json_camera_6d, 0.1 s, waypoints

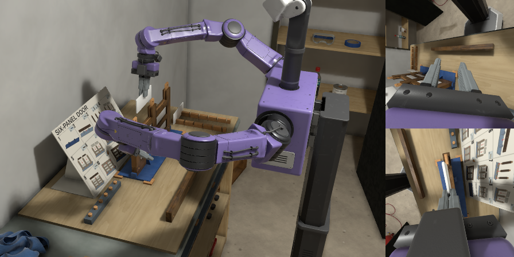R -191 -137 1710, -11 95 28, -96 -18 24, 5. L -140 75 1490, 54 40 74, -34 91 -25, 40. Base. Camera 1924, 3 -87 -49
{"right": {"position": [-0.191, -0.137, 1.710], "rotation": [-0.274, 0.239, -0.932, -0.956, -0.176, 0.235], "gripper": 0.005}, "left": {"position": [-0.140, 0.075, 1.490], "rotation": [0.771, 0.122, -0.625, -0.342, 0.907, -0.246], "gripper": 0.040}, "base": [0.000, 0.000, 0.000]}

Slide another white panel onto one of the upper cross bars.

{"right": {"position": [-0.193, -0.131, 1.716], "rotation": [-0.274, 0.236, -0.932, -0.955, -0.185, 0.233], "gripper": 0.000}, "left": {"position": [-0.139, 0.073, 1.490], "rotation": [0.772, 0.122, -0.624, -0.342, 0.907, -0.246], "gripper": 0.040}, "base": [0.000, 0.000, 0.000]}
